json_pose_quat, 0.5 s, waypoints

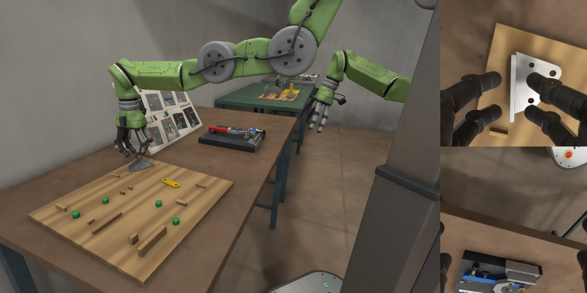R 371 -96 111, 15 31 -94, -91 42 0, 126, tips 18 -74 147, 18 74 147, -18 74 147, -18 -74 147. L 451 582 60, 0 0 -100, -60 -80 0, 23, tips 18 19 146, 18 -19 147, -18 -19 146, -18 19 147. Base. Camera -330 617 391, 84 -38 -39, -40 -91 1
{"right": {"position": [0.371, -0.096, 0.111], "rotation": [0.149, -0.531, 0.829, 0.093], "gripper": 0.126, "thumb": [0.018, -0.074, 0.147], "index": [0.018, 0.074, 0.147], "middle": [-0.018, 0.074, 0.147], "ring": [-0.018, -0.074, 0.147]}, "left": {"position": [0.451, 0.582, 0.060], "rotation": [0.001, -0.948, 0.319, 0.000], "gripper": 0.023, "thumb": [0.018, 0.019, 0.146], "index": [0.018, -0.019, 0.147], "middle": [-0.018, -0.019, 0.146], "ring": [-0.018, 0.019, 0.147]}, "base": [0.000, 0.000, 0.000]}

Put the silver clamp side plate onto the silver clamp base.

{"right": {"position": [0.371, -0.097, 0.111]}, "left": {"position": [0.451, 0.581, 0.055], "gripper": 0.017, "thumb": [0.018, 0.017, 0.146], "index": [0.018, -0.016, 0.147], "middle": [-0.018, -0.017, 0.146], "ring": [-0.018, 0.016, 0.146]}}
